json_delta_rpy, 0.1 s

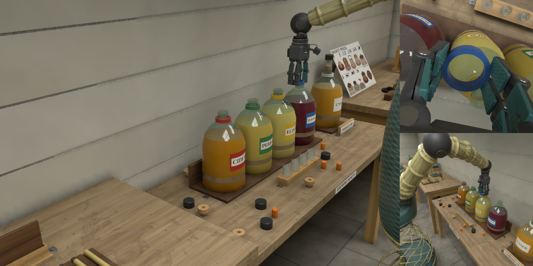R 652 -474 352, 0 1 -100, 11 99 1, 54. Base. Camera 6 1119 770, 55 -75 -36, -81 -58 -3

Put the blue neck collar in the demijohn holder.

{"arm": {"position": {"x": 6.8, "y": -23.1, "z": 3.6}, "rotation": {"roll": 0.0, "pitch": -0.2, "yaw": 0.1}, "grip": 0.42}}
